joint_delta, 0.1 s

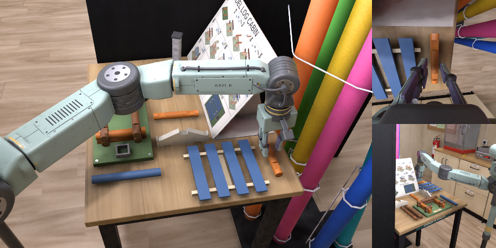R joints -49 95 85 58 -90 -90 -105, 875 222 54, 12 1 -99, 99 9 12, 30. Torso joints 621. Base. Camera 569 -360 773, 8 68 -73, 100 -8 3

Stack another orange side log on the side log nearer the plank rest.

R504485506496515514497500 B500500500
